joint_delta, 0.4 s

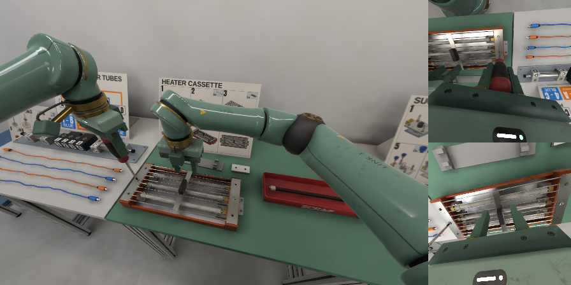R joints 91 5 -79 90 -142 123 58, 453 41 102, 1 1 -100, -30 -95 -1, 46. L joints 99 45 -72 106 146 -137 -102, 476 213 192, -1 0 -100, 58 81 0, 29. Torso joints 280. Base. Head -8 43. Camera 172 -11 471, 73 -10 -68, -13 -99 0

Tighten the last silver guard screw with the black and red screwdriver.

L506501494499499507504471 B500500500 E501500
